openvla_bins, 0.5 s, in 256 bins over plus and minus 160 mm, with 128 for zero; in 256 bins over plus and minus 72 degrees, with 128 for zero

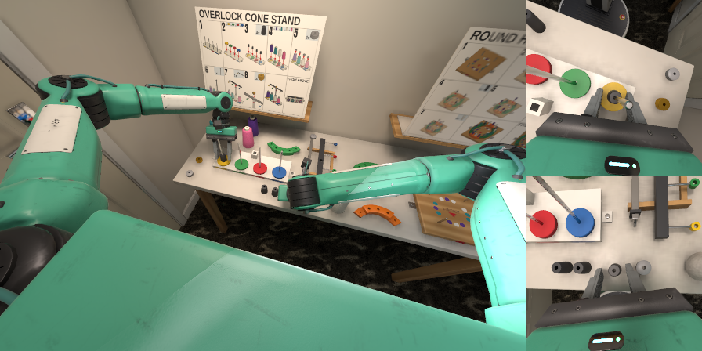R 106 72 630, 4 15 99, 99 8 -6, 42. L -166 -79 726, -5 90 44, -100 -8 5, 42. Base. Camera 586, 0 -58 -81

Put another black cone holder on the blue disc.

128 131 132 128 128 128 0 128 128 128 128 128 128 97 128 128 128
